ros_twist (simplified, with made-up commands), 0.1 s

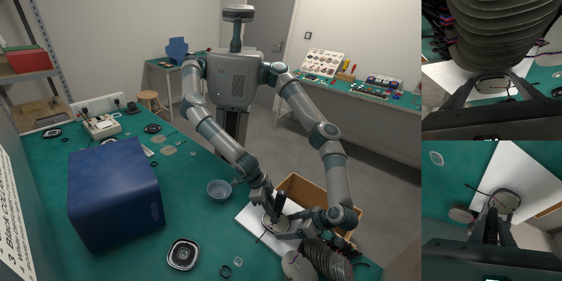R 689 304 120, 8 56 -82, -99 15 0, 33. L 669 358 31, -27 -51 -82, 88 -47 1, 109. Base. Camera 1245 160 825, -80 -19 -57, -24 97 2

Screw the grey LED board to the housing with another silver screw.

right_twist: {linear: {x: -0.024, y: -0.048, z: 0.141}, angular: {x: 0.00, y: 0.02, z: 0.06}}
right_gripper: {position: 0.024}
left_twist: {linear: {x: 0.000, y: 0.000, z: 0.000}, angular: {x: 0.00, y: 0.00, z: 0.00}}
left_gripper: {position: 0.099}
cmd_vel: {linear: {x: 0.000, y: 0.000}, angular: {z: 0.00}}
